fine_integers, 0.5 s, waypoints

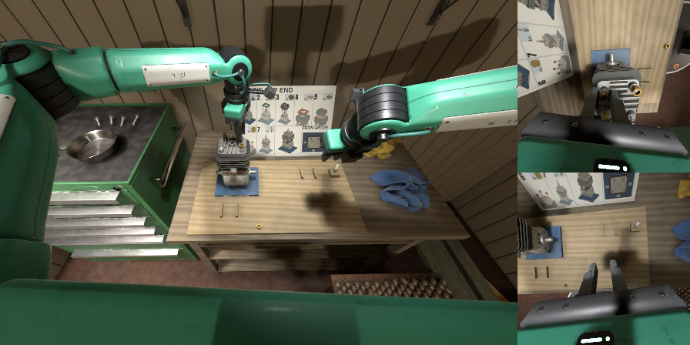R 508 -181 265, 41 7 -91, 16 -99 0, 23. L 622 83 243, 0 0 -100, -98 18 0, 23. Base. Head 2 50. Camera 132 3 641, 63 3 -77, 4 -100 0
50789,-18105,26455,-30287,-2369,-6498,2288,62180,8302,24317,-20138,24076,57,2300,0,0,0,415,8783

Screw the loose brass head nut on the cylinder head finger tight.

50762,-18123,26492,-30309,-2334,-6494,2288,62193,8261,24376,-30053,8816,-11,2300,-90,-31,-4,413,8780
